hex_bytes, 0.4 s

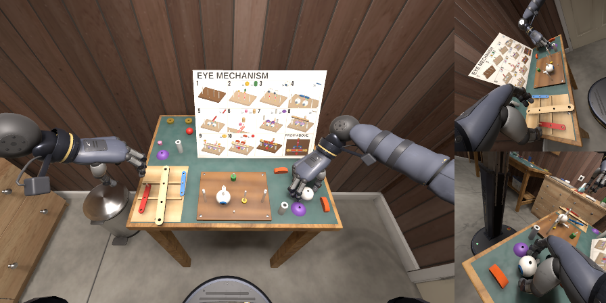R 250 587 294, 10 97 -24, -92 0 -38, 51, tips 15 14 124, 23 80 126, 7 80 125, -10 40 66, -22 39 60. L -251 439 262, 0 100 0, -87 0 -50, 52, tips 15 -13 125, 24 -80 125, 6 -81 126, -10 -40 66, -21 -39 60. Base. Head 0 52. Camera 1472, 0 79 61, 100 0 0

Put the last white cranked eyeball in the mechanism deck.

800800800800800800A01800863801800789801800790801800800800800800800800800800800800800757800800800800800800800800800800800800800800800800800800800800
